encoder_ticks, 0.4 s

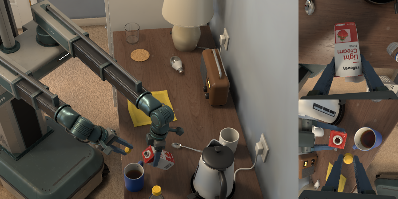R joints 2 82 92 35 -71 -161, 706 -59 939, 34 54 -77, -32 -70 -63, 26. L joints -10 178 188 6 -94 -115, 784 7 887, -9 -10 -99, 81 -58 -1, 54. Torso joints 635. Camera 1425 -798 2302, -44 53 -73, 77 63 0
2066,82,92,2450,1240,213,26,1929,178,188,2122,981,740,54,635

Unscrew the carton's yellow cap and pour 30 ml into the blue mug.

2101,74,84,2460,1212,183,0,1900,179,189,2084,1007,766,52,634
